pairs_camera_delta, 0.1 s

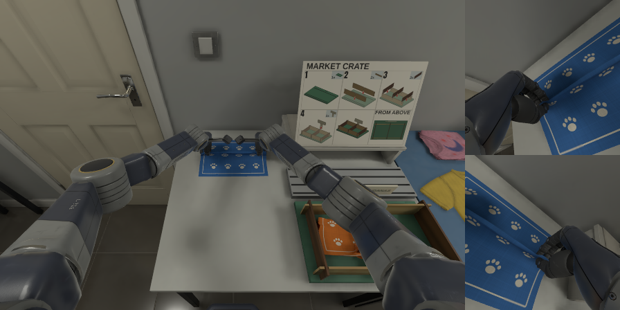R 110 -8 911, 0 64 77, -1 -77 64, 0, tips 16 44 123, 20 58 126, 4 56 124, -12 51 122, -28 54 109. L -102 -9 911, 0 64 77, 0 77 -64, 0, tips 15 -45 122, 20 -57 125, 4 -54 125, -12 -50 121, -28 -52 109. Base. Head 0 50. Camera 728, 0 -64 -77

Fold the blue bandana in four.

R: position x=+0 y=-11 z=-14 rotation rx=-0.1 ry=+0.0 rz=+0.0 thumb thumb_x=+1 thumb_y=+15 thumb_z=-6 index index_x=-1 index_y=-13 index_z=-5 middle middle_x=+0 middle_y=-5 middle_z=-2 ring ring_x=+0 ring_y=+0 ring_z=+0 little little_x=+0 little_y=+0 little_z=+0 | L: position x=-1 y=-10 z=-15 rotation rx=-0.1 ry=+0.0 rz=+0.1 thumb thumb_x=+3 thumb_y=-14 thumb_z=-6 index index_x=-1 index_y=+11 index_z=-4 middle middle_x=+1 middle_y=+6 middle_z=-3 ring ring_x=+0 ring_y=+0 ring_z=+0 little little_x=+0 little_y=-1 little_z=+0 | base forward=+0 left=+0 turn_left=+0.0
